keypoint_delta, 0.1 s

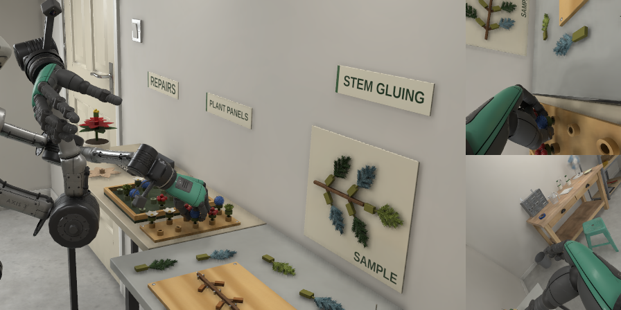R -210 191 870, 88 35 -31, -37 10 -92, 96, tips 15 -12 123, 21 106 124, 4 106 125, -13 107 122, -28 104 102. L -77 575 1368, 13 83 54, -97 0 24, 9, tips 15 -28 124, 16 -60 125, 6 -44 73, -10 -40 65, -21 -39 59. Base. Camera 1414, 1 28 96, 100 -3 0

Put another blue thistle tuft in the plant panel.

R500500500 L499500500509500499493500503t501482495i503517494m500500497r500500497l501500497 B500500500
